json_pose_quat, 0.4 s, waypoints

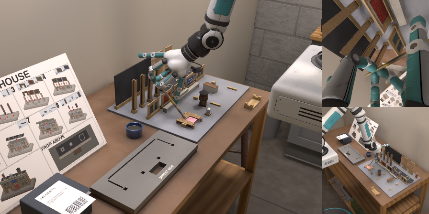R 615 -27 129, 65 25 -72, -18 97 17, 3, tips 0 -8 132, 100 -32 140, 6 8 133, -6 8 133, -100 -33 140. Base. Camera -16 952 690, 45 -74 -49, -84 -54 4
{"arm": {"position": [0.615, -0.027, 0.129], "rotation": [0.358, -0.055, 0.925, 0.114], "gripper": 0.003, "thumb": [0.000, -0.008, 0.132], "index": [0.100, -0.032, 0.140], "middle": [0.006, 0.008, 0.133], "ring": [-0.006, 0.008, 0.133], "little": [-0.100, -0.033, 0.140]}, "base": [0.000, 0.000, 0.000]}

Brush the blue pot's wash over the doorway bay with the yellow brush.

{"arm": {"position": [0.629, -0.026, 0.132], "gripper": 0.000, "thumb": [0.000, -0.001, 0.127], "middle": [0.000, 0.002, 0.127], "ring": [-0.003, 0.003, 0.130], "little": [-0.100, -0.032, 0.140]}}
